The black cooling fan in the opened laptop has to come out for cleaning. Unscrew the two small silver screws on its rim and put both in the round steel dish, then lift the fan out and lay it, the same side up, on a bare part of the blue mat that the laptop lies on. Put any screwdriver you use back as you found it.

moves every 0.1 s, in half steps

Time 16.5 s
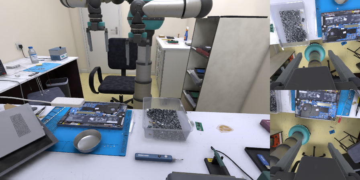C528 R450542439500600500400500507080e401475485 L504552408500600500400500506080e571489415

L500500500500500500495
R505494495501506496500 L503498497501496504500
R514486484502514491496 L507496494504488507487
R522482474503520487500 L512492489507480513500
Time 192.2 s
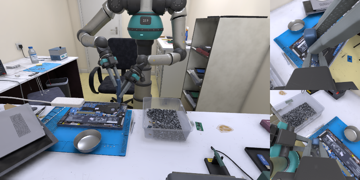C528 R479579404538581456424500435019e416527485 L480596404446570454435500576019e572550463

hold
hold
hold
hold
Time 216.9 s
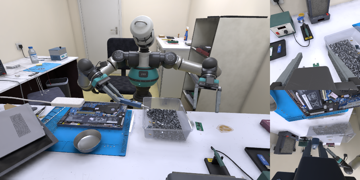C528 R485585378573557463546500589019e423598447 L580590367475567430405500533079e630580459

R507506480
R516512457
R524518434
R529520418
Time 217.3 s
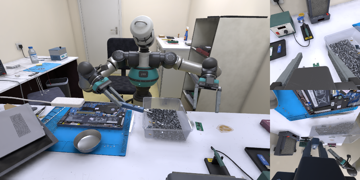C528 R488587370573557463545500589019e428597441 L580590367476567430405500533079e630580459

R534524407
R537528404
R540534413
R543540425498500500500
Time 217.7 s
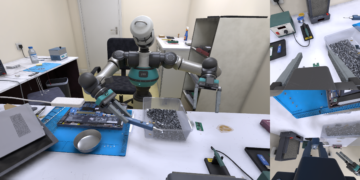C528 R496594350573557463545499589019e441593430 L580590367476567430405500533079e630580459

R546546439498498500500
R549552450500496500500
R542550462500496502500
R534546471499496502500
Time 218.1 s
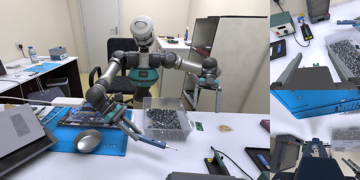C528 R506604339574558466542499591019e453590424 L580590367476567430405500533079e630580459

R524542480499496502500
R515540486500496502500
R510538489500494502500
R508534492
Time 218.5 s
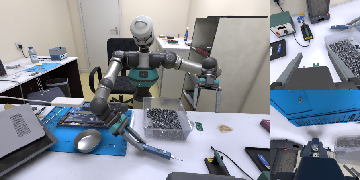C528 R510612336574559468539500592019e460587421 L580590367476567430405500533079e630580459

R505518495500498500500
hold
hold
hold
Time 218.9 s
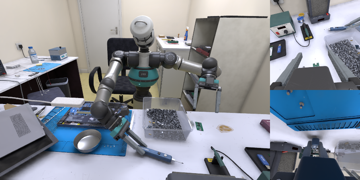C528 R511616335574560470538500593019e462586420 L580590367476567430405500533079e630580459

R498502500
R498504500
R500504500
R500504500
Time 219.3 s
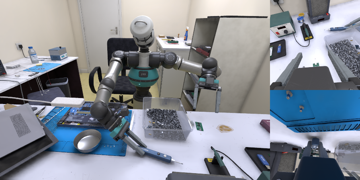C528 R511617335574560470538500593019e462587421 L580590367476567430405500533079e630580459

R500504500
R500506500
hold
R500500500
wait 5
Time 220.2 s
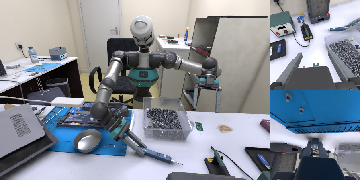C528 R511617335574560470538500593019e462587421 L580590367476567430405500533079e630580459

R500500500500500500519
hold
hold
hold
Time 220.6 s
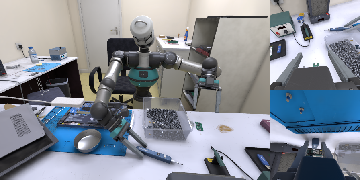C528 R511617335574560470538500593038e462587421 L580590367476567430405500533079e630580459

hold
R493500504
R481498507500502500500
R475496506500506500500
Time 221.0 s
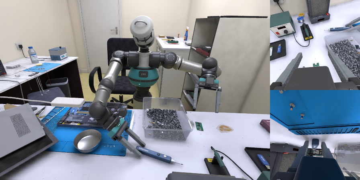C528 R508617336574560469539500592038e460588421 L580590367475567430406500533079e630580459

R476496502500508500500
R482498494500508500500
R490500486500508500500
R493500481500508500500
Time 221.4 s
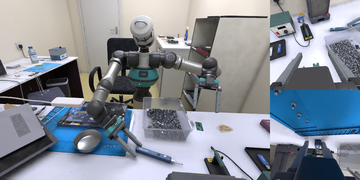C528 R505617334572560464544500590038e457590423 L580590367476567430405500533079e630580459

R495500481500508500500
R496500483500508500500
R497500482500508500500
R497500480500508500500
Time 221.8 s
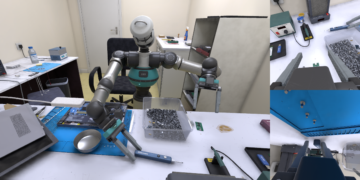C528 R504616330570560460550500587038e459588422 L580590367476567430405500533079e630580459

R495500481500508500500
R497500486500506500500
hold
R500500500
hold
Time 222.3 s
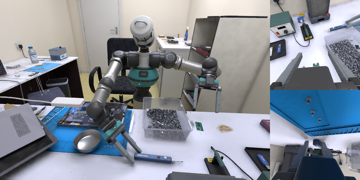C528 R503616328568560458553500585038e460586421 L580590367476567430405500533079e630580459

hold
R491496504
R475488515
R465482525500500502500
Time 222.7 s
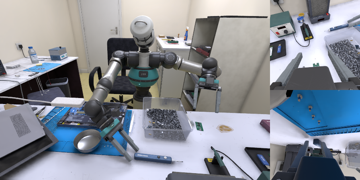C528 R500615330568560458553500585038e457588422 L580590367475567430406500533079e630580459

R463476534503498503495
R467468548507494511500
R469460566509490518494
R473456581512486524500
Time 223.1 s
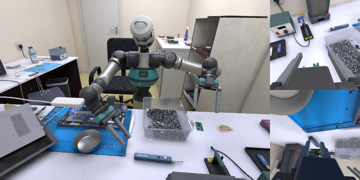C528 R493607342563569464548501587030e447590426 L580590367475567430406500533079e630580459

R473458589516484529497
R473466589515484533500e465472507
R477478588515484533497e467474508
R480486584513484534500e475476506
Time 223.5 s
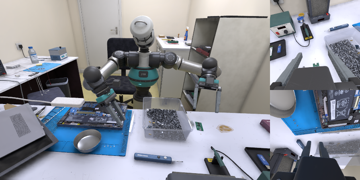C528 R487601361548585478538502592024e439586428 L580590367475567430406500533079e630580459

R481490581513484534500e475470506
R481490581513484534500e471460507
R481492581513482534495e469450508
R483492581513482534500e471448509
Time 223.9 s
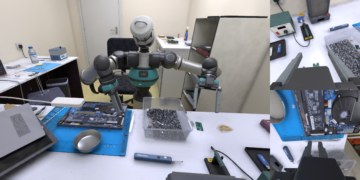C528 R483599376529595488528503596019e432578430 L580590367475567430406500533079e630580459

R481490581513484534500e477446508
R481494579510484532500e485452506
R482500577510484532496e485454508
R489514569510484531500e489458505
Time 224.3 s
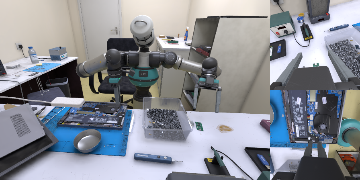C528 R479599396502600498514502599015e428568432 L580590367475567430405500533079e630579459

R492532558507486527500e495468505
R494540543505488521500e499476502
R498536532504492516500e497484503
R499524519502494510500e502488500
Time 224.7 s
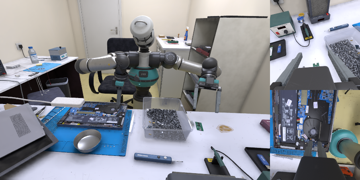C528 R478606404487599501507500600015e427562433 L580590367476567430405500533079e630580459

hold
hold
hold
hold
R500512500
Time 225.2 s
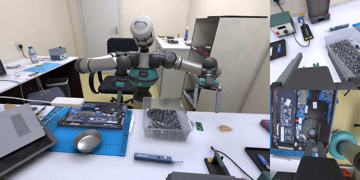C528 R478607405486599501506500600015e427561433 L580590367476567430405500533079e630580459

R500524500e497500503
R500528500e497498503
R500522500e497498503
R500514500e497496503
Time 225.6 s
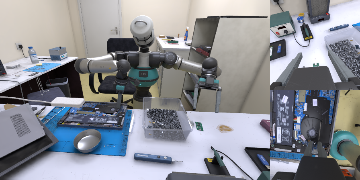C528 R478612405486599501506500600015e426562433 L580590367475567430405500533079e630580459

Re500502500
hold
hold
hold
